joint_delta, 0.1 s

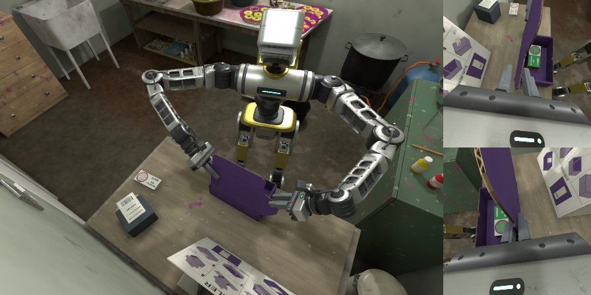R joints 102 68 -110 116 -61 33 -48, 450 -142 197, 31 73 -61, 95 -27 15, 7. L joints 95 36 -94 69 -37 72 -86, 528 83 249, -12 -77 -63, -95 28 -16, 22. Torso joints 439. Base. Camera 866 27 969, -57 -19 -80, -26 96 -5

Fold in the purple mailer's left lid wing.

R501500499502495497504493 L459465507420502520448478 B500500500
